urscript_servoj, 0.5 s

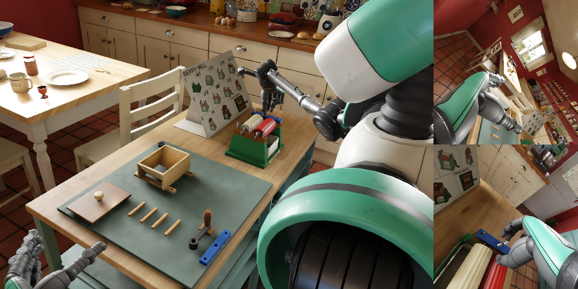R joints 41 46 1 55 2 -85 62, 473 -688 158, -2 0 -100, 1 -100 0, 38, tips 14 16 125, 24 69 126, 7 69 126, -10 40 66, -21 39 59. L joints -2 0 42 125 86 -77 39, 410 279 322, 31 -95 8, -95 -30 12, 96, tips 15 12 123, 21 -106 124, 4 -106 125, -13 -107 122, -28 -104 102. Torso joints 317. Base. Camera 39 479 738, 42 -74 -52, -85 -52 5
servoj([0.7075, 0.8007, 0.0155, 0.9667, 0.0279, -1.4865, 1.0850]) # right
rq_move(153) # right
set_thumb([0.014, 0.016, 0.125]) # right
set_index([0.024, 0.069, 0.126]) # right
set_middle([0.007, 0.069, 0.126]) # right
set_ring([-0.010, 0.040, 0.066]) # right
set_little([-0.021, 0.039, 0.059]) # right
servoj([-0.0434, -0.0048, 0.7259, 2.1756, 1.4966, -1.3406, 0.6828]) # left
rq_move(0) # left
set_thumb([0.015, 0.012, 0.123]) # left
set_index([0.021, -0.106, 0.124]) # left
set_middle([0.004, -0.106, 0.125]) # left
set_ring([-0.013, -0.107, 0.122]) # left
set_little([-0.028, -0.104, 0.102]) # left
set_torso([0.317])
set_base([0.000, 0.000, 0.0000])

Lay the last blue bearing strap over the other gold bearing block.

servoj([0.6034, 0.8686, 0.1124, 1.1677, 0.0828, -1.6237, 1.0415]) # right
rq_move(175) # right
set_thumb([0.015, 0.023, 0.125]) # right
set_index([0.024, 0.070, 0.126]) # right
set_little([-0.021, 0.039, 0.060]) # right
servoj([-0.0442, -0.0054, 0.7260, 2.1772, 1.4966, -1.3407, 0.6829]) # left
set_base([0.000, 0.000, -0.0001])
